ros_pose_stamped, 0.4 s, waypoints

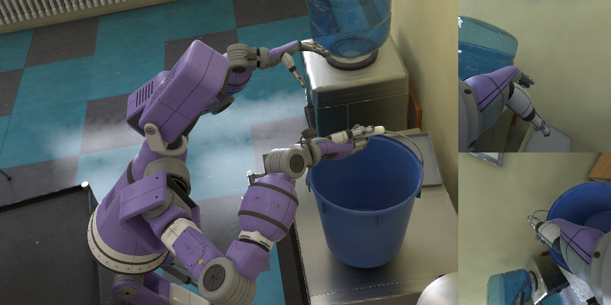R 526 -99 436, 35 93 5, 77 -26 -58, 0, tips 64 96 80, 23 80 105, 4 84 111, -14 78 106. L 506 249 331, 70 -50 -51, -70 -62 -35, 96, tips 15 12 123, 21 -106 124, 4 -106 125, -13 -107 122. Camera 346 -1193 1457, -7 71 -70, 98 -7 -17
right_pose: {position: {x: 0.5264, y: -0.0986, z: 0.4362}, orientation: {x: -0.659, y: -0.199, z: -0.441, w: 0.576}}
right_gripper: {position: 0.0000}
right_thumb: {thumb_x: 0.0641, thumb_y: 0.0960, thumb_z: 0.0800}
right_index: {index_x: 0.0234, index_y: 0.0801, index_z: 0.1050}
right_middle: {middle_x: 0.0044, middle_y: 0.0839, middle_z: 0.1115}
right_ring: {ring_x: -0.0136, ring_y: 0.0780, ring_z: 0.1056}
left_pose: {position: {x: 0.5057, y: 0.2490, z: 0.3305}, orientation: {x: 0.756, y: -0.430, z: 0.491, w: 0.049}}
left_gripper: {position: 0.0960}
left_thumb: {thumb_x: 0.0150, thumb_y: 0.0120, thumb_z: 0.1231}
left_index: {index_x: 0.0211, index_y: -0.1056, index_z: 0.1242}
left_middle: {middle_x: 0.0040, middle_y: -0.1062, middle_z: 0.1253}
left_ring: {ring_x: -0.0126, ring_y: -0.1069, ring_z: 0.1215}

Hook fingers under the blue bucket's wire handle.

right_pose: {position: {x: 0.5788, y: -0.0036, z: 0.4396}, orientation: {x: -0.642, y: -0.188, z: -0.449, w: 0.592}}
right_thumb: {thumb_x: 0.0643, thumb_y: 0.0957, thumb_z: 0.0802}
right_index: {index_x: 0.0242, index_y: 0.0787, index_z: 0.1049}
right_middle: {middle_x: 0.0044, middle_y: 0.0838, middle_z: 0.1114}
left_pose: {position: {x: 0.5057, y: 0.2493, z: 0.3305}, orientation: {x: 0.756, y: -0.430, z: 0.491, w: 0.049}}
